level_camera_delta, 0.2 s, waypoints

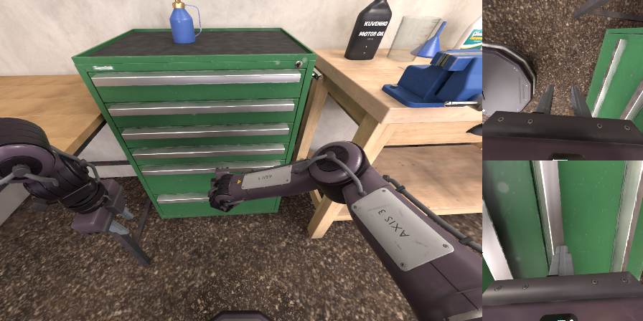R -71 570 528, -7 41 91, 3 91 -41, 0. L -301 451 241, 9 99 11, -8 -10 99, 30. Base. Head 0 43. Camera 1112, 0 69 73, 100 0 0

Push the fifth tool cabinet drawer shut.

R499500505500500500500 L500500500 B500500500
